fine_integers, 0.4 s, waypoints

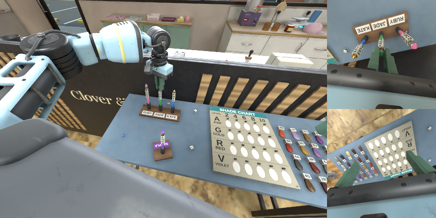R 398 -280 1180, 0 0 -100, 0 100 0, 110. L 577 227 1031, 0 0 -100, 29 96 0, 12. Base. Head 22 47. Camera 146 30 1387, 63 26 -73, 38 -92 0
39838,-28035,117989,31,31367,-59,11000,57679,22706,103103,4661,31032,-53,1217,0,0,0,3917,8247

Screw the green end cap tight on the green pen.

39863,-28014,117981,29,31370,-64,11000,57648,22759,103103,3153,31249,6,2717,1,3,-1,3908,8246
